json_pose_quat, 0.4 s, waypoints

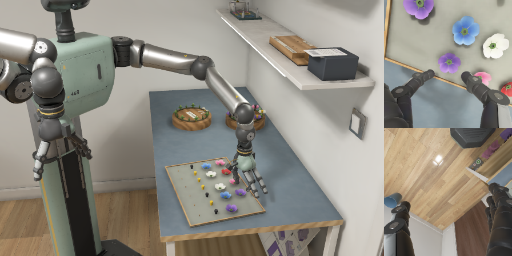R 420 -326 393, 0 0 -100, 0 100 0, 126, tips 0 -75 145, 23 74 147, 0 74 147, -23 74 147. L 638 315 54, 1 0 -100, -96 28 -1, 45, tips 0 32 145, 23 -102 129, 0 -31 147, -23 -102 129. Base. Camera 1249 -820 944, -54 71 -45, 80 60 -1
{"right": {"position": [0.420, -0.326, 0.393], "rotation": [0.001, 0.000, -1.000, -0.001], "gripper": 0.126, "thumb": [0.000, -0.075, 0.145], "index": [0.023, 0.074, 0.147], "middle": [0.000, 0.074, 0.147], "ring": [-0.023, 0.074, 0.147]}, "left": {"position": [0.638, 0.315, 0.054], "rotation": [0.004, -0.598, 0.801, -0.003], "gripper": 0.045, "thumb": [0.000, 0.032, 0.145], "index": [0.023, -0.102, 0.129], "middle": [0.000, -0.031, 0.147], "ring": [-0.023, -0.102, 0.129]}, "base": [0.000, 0.000, 0.000]}

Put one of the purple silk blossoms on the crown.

{"right": {"rotation": [0.000, 0.000, -1.000, 0.000]}, "left": {"position": [0.638, 0.316, 0.024], "rotation": [0.003, -0.595, 0.804, -0.003], "gripper": 0.046}}
